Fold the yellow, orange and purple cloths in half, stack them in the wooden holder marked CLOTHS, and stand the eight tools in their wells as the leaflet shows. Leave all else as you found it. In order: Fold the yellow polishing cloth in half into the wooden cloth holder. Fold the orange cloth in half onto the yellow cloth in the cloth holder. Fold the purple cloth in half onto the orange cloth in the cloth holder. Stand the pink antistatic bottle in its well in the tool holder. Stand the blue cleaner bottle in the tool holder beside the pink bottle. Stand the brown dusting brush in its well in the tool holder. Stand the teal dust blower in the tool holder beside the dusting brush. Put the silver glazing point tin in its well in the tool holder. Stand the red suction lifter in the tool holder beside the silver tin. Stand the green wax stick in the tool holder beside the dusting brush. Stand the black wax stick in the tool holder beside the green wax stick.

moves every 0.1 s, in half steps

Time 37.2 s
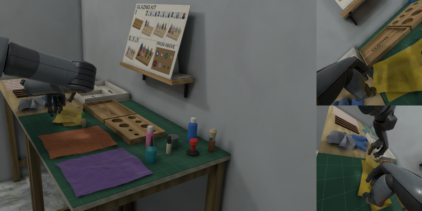C519 R387620568501600500520500598029t516524623i526570625m506569625r487540567e440556475 L385620614500600500412500452029t517476624i526430624m506431624r487460567e278547590

L500500500
hold
hold
R502502502502494500500 L500504500
R502506504502486500500 L500508502
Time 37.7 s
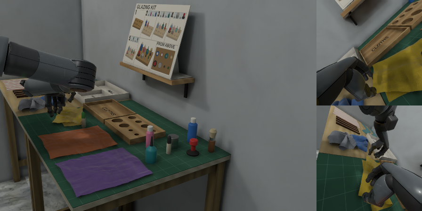C519 R387620568500600500518500598029t516524623i526570625m506569625r487540567e440555476 L385620614500600500412500452029t517476624i526430624m506431624r487460567e278548590

R503512506500480502500 L502512502
R503514508500476502500 L502516502
R503516508500476500500 L502518502
R501518506500478500500 L502518502
R500518504500484500500 L502518500
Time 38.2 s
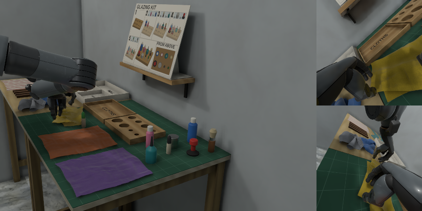C519 R388624570500600500497500600029t516524623i526570625m506569625r487540567e441554475 L386624615499600500412500452029t517476624i526430624m506431624r487460567e278552590

R502518502500492500500 L500518500
R500518500 L500518500
R500518500 L500518500
R500514500 L500514500
R500510500 L500508500
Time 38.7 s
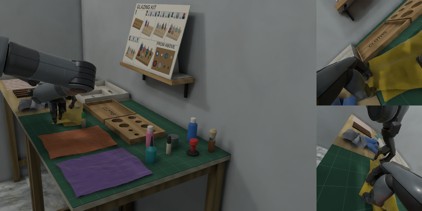C519 R388629571500600500494500600029t516524623i526570625m506569625r487540567e440556476 L386629615500600500412500452029t517476624i526430624m506431624r487460567e279556589

L500504500
R500502498
hold
Li500500501
Rt500503500i500497500m500497500 Lt500497500i500501501m500503500
Rt500505500i499494500m500495500 Lt500495500i500504500m500505500
Li500505500
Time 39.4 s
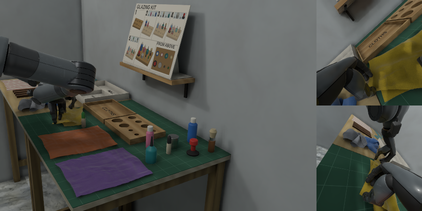C519 R388629570500600500494500600024t516526623i525567625m506568625r487540567e440557475 L386629615500600501412500452025t517474624i525431625m506433625r487460567e279556589

Rt500504500i499494500m500495500 Lt500496500i499506500m500505500
Rt500503500i499493499m500495500 Lt500496500m500505500
Rt500503500i499493499m500495500 Lt500496500m500505500
Rt500504500i499493499m500495500 Lt500496500i500502499m500505500
Rm500495500 Lt500496500m500505500
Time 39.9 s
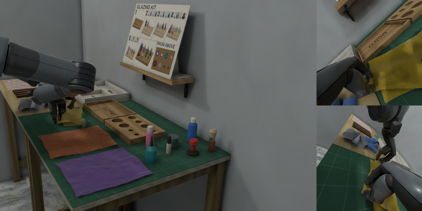C519 R388629570500600500494500600012t516531623i525560625m506561625r487540567e440557475 L386629615500600501412501452014t517468624i525434626m506441625r487460567e279556589

Rt500504500i500495500m500495500 Lt500496500m500505500
Rt500505500i499494500m500494500 Lt500496500m500505500
Rt501505500i499494500m500494500 Lt500496500m500505500
Rt501506500i499492500m500494500 Lt500496500m500505500
Rt501506500i499491499m500494500 Lt500496500m500505500
